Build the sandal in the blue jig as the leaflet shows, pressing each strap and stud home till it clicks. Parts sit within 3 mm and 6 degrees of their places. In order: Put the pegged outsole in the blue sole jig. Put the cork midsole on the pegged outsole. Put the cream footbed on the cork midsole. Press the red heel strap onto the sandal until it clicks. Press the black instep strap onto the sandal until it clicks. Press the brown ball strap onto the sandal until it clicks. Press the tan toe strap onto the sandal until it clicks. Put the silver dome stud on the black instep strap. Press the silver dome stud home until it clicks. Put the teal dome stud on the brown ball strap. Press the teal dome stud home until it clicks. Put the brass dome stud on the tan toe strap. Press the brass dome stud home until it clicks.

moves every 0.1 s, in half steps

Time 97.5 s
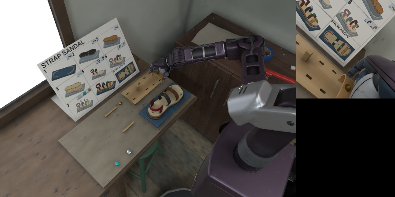C554 R519715436500600501427499568039t512503604i512573605m505536554r492534549l482533544e595647407

R586456446
R588466445
R581490449
R566514458
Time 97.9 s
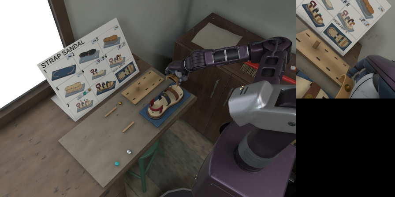C554 R535711426500600501427499568040t513503605i512573605m505537553r492535547l482534543e613642400

R544536472i502475497r500501500l500501500
R523544483
R509540492
R502528496
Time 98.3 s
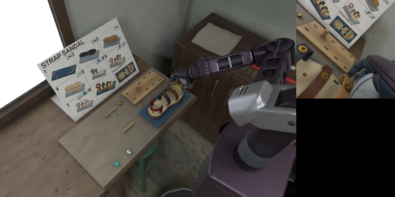C554 R540718423500600501427500568039t513503605i512573605m505537553r492535547l482535543e616642398

R501514497
hold
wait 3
R497500499
R496500500
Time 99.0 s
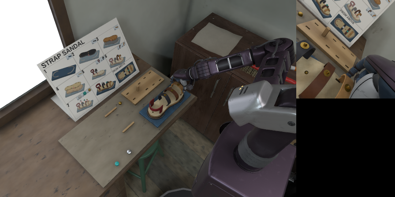C554 R540719423500600501427500568039t513503605i512573605m505537553r492535547l482535543e615642398

hold
hold
hold
hold
R497504499498500501500
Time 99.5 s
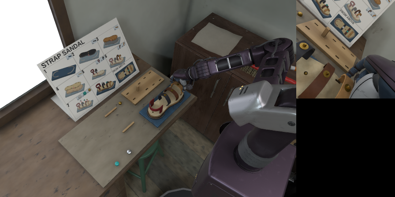C554 R540720423500600501427500568039t513503605i512573605m505537553r492535547l482535543e615642398

R497508499498498501500
R497510499498498501500
R499512498
R499512498
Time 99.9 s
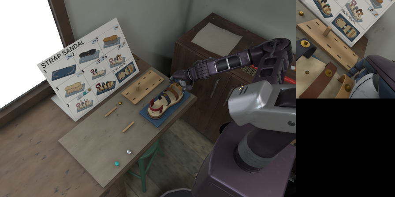C554 R539721423499600499426500567039t513503605i512573605m505537553r492535547l482535543e614643399

R499512498
R499512498
R499512498
R499512498
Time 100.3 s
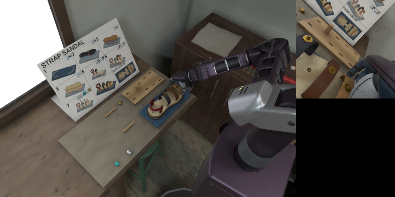C554 R539724423499600499426500567039t513503605i512573605m505537553r492535547l482535543e613643400

R499512498
R499510498
R499498498
hold
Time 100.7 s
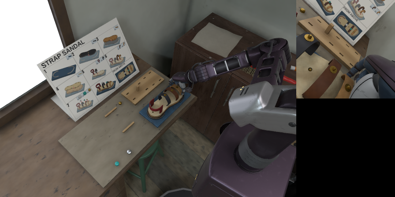C554 R539725423499600499426500567039t513504605i512574605m505537553r492535547l482535543e613644400

hold
hold
R499500498
Rt500526497i503474496r499501499
Rt501533495i504467494
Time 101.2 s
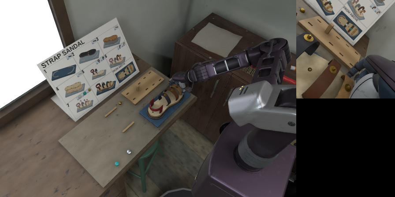C554 R539725423499600499426500567039t512503605i512573605m505537553r491536547l482535543e613644400

R500504500t502540491i505460489
R500508500
R498510497t503540491
R497514495
